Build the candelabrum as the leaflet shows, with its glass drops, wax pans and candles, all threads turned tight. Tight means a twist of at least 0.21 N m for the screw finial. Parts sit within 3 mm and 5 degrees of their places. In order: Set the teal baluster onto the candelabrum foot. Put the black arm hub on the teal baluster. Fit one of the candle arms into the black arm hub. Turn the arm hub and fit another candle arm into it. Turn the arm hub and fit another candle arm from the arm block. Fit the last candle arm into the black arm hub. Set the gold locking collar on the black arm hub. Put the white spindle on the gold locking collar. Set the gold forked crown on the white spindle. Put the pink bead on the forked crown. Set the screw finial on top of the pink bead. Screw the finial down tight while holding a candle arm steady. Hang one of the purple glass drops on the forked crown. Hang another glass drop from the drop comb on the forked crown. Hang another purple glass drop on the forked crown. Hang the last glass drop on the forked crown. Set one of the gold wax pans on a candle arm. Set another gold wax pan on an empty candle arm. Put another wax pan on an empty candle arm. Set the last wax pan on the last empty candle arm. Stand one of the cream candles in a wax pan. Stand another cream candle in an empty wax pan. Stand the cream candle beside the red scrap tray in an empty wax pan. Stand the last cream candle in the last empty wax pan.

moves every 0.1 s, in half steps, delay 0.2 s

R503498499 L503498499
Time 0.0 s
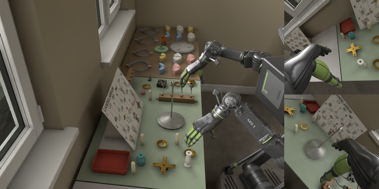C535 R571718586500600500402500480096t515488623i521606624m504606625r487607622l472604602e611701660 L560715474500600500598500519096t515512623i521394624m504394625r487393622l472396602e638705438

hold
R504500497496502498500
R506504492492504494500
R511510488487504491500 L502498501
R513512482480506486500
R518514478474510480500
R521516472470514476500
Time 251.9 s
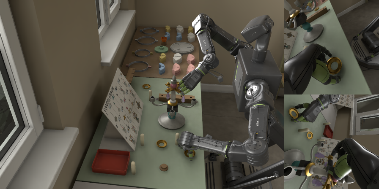C535 R553716561447580529453500412004t519533607i518558608m506545563r490543556l478542551e586651642 L559774510516599501503501400047t515496624i515411625m506456574r490460566l479461560e610708447

R500498504
hold
hold
R496494507
R492492516
R491494518
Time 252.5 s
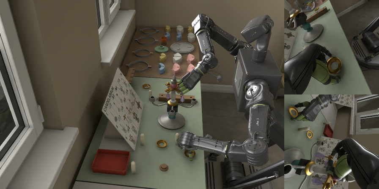C535 R552717563447580529453500412003t518533607i518558608m506545563r490543556l478542551e586652644 L559774510516599501503501400047t515496624i515411625m506456574r490460566l479461560e610708447

R494498512
R495498511
R495498511
R494498512
R494500512
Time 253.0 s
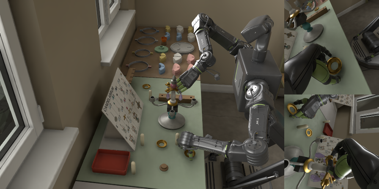C535 R549716566447580529453500412003t518533607i518558608m506545563r490543556l478542551e587652647 L559774510516599501503501400047t515496624i515411625m506456574r490460566l479461560e610708447

R495500511
R496500507
R497500505
R500502504
hold
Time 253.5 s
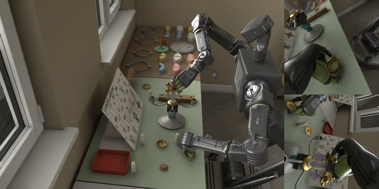C535 R547716568447580529453500412003t518533607i518558608m506545563r490543556l478542551e587653650 L559774510516599501503501400047t515496624i515411625m506456574r490460566l479461560e610708447

hold
hold
hold
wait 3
Rt500503499i501497499 Lt500494500i500505500
Rt499500500i500499500 L502500501
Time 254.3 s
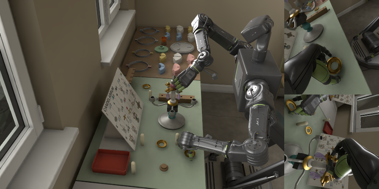C535 R547717568447580529453500412003t518533607i518558608m506545563r490543556l478542551e587654650 L559774510516599501503501400047t515496624i515411625m506456574r490460566l479461560e610708447

R503496504t500498500i500502500 Lt500494500i500505500
Rt500495501i499504499 Lt500495500i500505500
R501498503t499489499i498511499m500499503r500499502l500499501 L503498504t500495500i500505500
Rt497482504i497522504m500499506r500497503l500500503 Lt500495500i500505500
Rt497482512i497526516r500498506l500499504 Lt500500501i500501500
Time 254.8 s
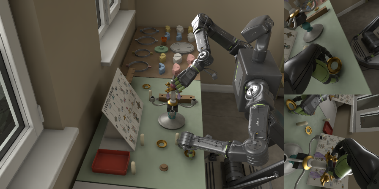C535 R547717569447580529453500412009t518529607i518562608m506545563r490543556l478542551e587654650 L559774510516599501503500400038t515490624i515418625m506456574r490460566l479461560e610708447

Rt498483516i498518515m500500506r500499504l501497504 Lt501494500i501506500m500500499l500500499
Rt499490511m500500506l501498505 Lt501489499i501511499m500500497r500500497l501500497
R504496502500500500500t499493505r500500502 Lt501485498i501514498
R504480500t497493501r500500502 Li501514498m500500497r500500497l501499497
R515464501498500499500t496493500m500500501r500500502l500500502 L501492503t501484499i502516498m500500497r500500497l501500497
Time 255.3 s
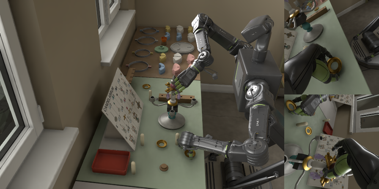C535 R547717568447580528453500412042t518510622i514589624m506544571r490540562l478539557e587654650 L559774510516599501503501400035t515488624i515420625m506456573r490460565l479461559e610708447

R535460529496502496500t495494499r500500502e528476530 L502476501m500500497r500500497l501500498
R553470558494502490500t499499500r500500502e539480565 L501456503i501515498m500500497r500500497l500500498
R556480571494502490500t500501500 L500436509m500500497r500500497l500500498
R545488565494502490500t501502500r500500501 L494424517
R531494549496502491500 L484418528t500484498m500500497r500499498l500499498
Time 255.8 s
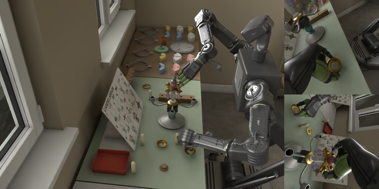C535 R555709575451583526452499412049t514503623i514589624m506544574r490540565l478539560e592649657 L559768511516599501503501400034t515488625i515421625m506456568r491460560l479461554e611706447

R521496533498502495500 L476414539
R512498517 L472412546
L471412548m500499498r499499499l500499499
L471414548
L469416552e434500538
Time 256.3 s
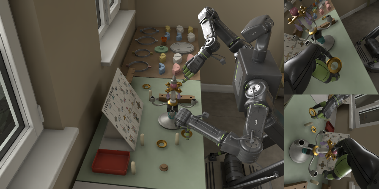C535 R562708585456586525450499413047t515504623i514589624m506544574r490540566l478539560e599651670 L554745520516599501503501400034t515488625i515421625m506456564r491459557l479460552e604707449

L464428562r500499499l500499499e427494546
L459444573
L454466582
L453482584
L461500568
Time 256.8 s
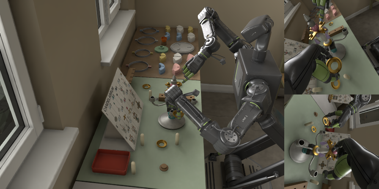C535 R562708585456586525450500413047t515504623i514589624m506544574r490540566l478539560e599651670 L543727536516599501503500400035t515488625i515421625m506455563r490458556l478458551e585707461

L474510547499500502500
L488514523
L498512508
hold
hold
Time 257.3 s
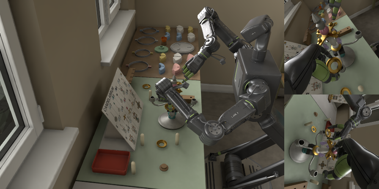C535 R562708585456586525450500413047t515504623i514589624m506544574r490540566l478539560e599651670 L535728550516599500503499400035t515488625i515421625m506455563r490458556l478458551e573708475

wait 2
Rt500499500i500501500
Rt500496501i500505501
Rt500490501i500511501
Rt500487500i501514500
Rt500488499i501510499 L502498501
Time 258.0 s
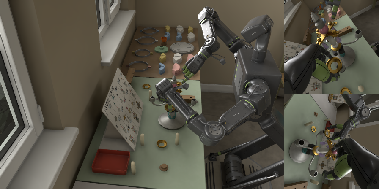C535 R562708585456586525450500413052t515502624i514593625m506544574r490540566l478539560e599651670 L535729550516599500503500400035t515488625i515421625m506455563r490458556l478458551e573709475

Ri501505499
hold
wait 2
L504498500
L507500499
L510500498
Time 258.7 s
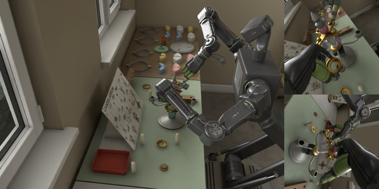C535 R562708585456586525450500413072t515488623i515606624m506544574r490540566l478539560e599651670 L535729550516599500503500400035t515488625i515421625m506455563r490458556l478458551e573709474

L510500498
L508502497
L508502497
R502498501 L510500498
L510500498
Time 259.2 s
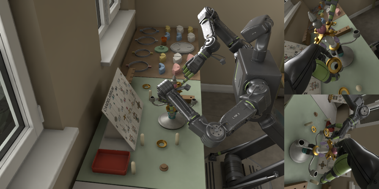C535 R562708585456586525450500413072t515488623i515606624m506544574r490540566l478539560e599651670 L537730549516599500503500400035t515488625i515421625m506455563r490458556l478458551e574710473

L507502499
L504504500t499484498i502515498r500499500
L504506502
L504508502
L502508501
